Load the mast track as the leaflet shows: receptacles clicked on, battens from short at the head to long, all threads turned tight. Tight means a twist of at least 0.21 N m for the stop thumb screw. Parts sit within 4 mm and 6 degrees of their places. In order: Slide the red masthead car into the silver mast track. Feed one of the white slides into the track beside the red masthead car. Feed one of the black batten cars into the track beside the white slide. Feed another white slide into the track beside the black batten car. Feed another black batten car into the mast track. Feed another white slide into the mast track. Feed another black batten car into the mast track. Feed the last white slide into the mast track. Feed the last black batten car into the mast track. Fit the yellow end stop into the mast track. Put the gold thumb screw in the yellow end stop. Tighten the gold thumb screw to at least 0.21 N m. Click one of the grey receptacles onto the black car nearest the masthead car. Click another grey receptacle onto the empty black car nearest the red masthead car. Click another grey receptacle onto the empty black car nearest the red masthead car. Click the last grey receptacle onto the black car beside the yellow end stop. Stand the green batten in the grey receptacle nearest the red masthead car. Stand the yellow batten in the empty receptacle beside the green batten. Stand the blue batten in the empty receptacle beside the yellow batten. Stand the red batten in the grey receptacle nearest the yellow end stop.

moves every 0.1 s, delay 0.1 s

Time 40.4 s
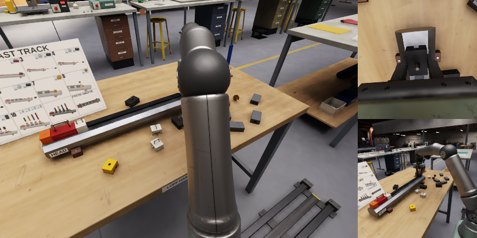C540 R512603416499600499551500414037e513537326 E470541

R476500486
R468500480
R460500476
R455500474
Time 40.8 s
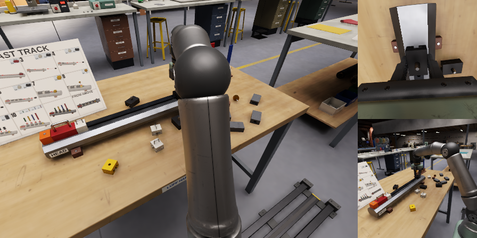C540 R499603408499600500551500414037e509533318 E470541

R453500472
R453500472
R453500472
R451500471
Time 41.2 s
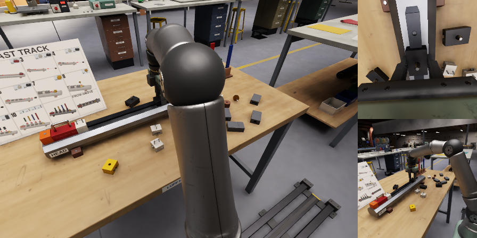C540 R479603396499600500551500414037e505530310 E470541

R451500471
R453500472
R454500473
R453500473
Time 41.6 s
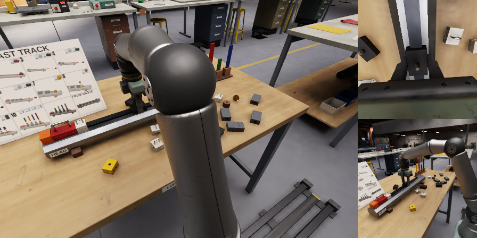C540 R457603384499600500551500414037e500529305 E470541

R453500472
R454500473
R459500476
R466500480
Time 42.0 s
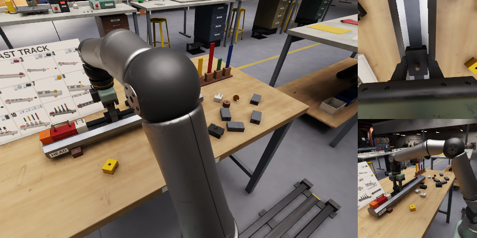C540 R439603373499600500551500414037e495530303 E470541

R477500486
R488500493
hold
R499500499
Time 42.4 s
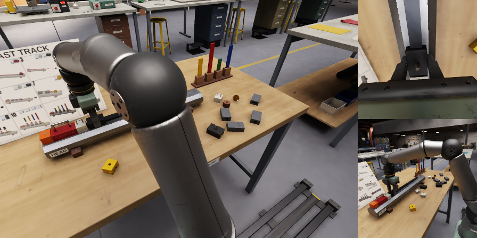C540 R429603367499600500551500414037e492531303 E470541

R500500500
hold
R500500500500500500518
hold
hold
